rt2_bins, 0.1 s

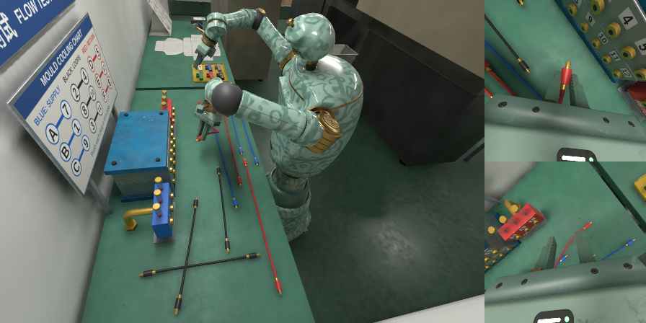R 526 -302 296, 45 -13 -88, -28 -96 0, 34. L 481 45 139, 29 36 -89, 76 -65 -1, 17. Base. Camera 377 775 790, -8 -67 -74, -100 2 9

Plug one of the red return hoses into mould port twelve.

0 128 128 128 128 128 128 176 134 118 126 127 127 113 255 128 128 128
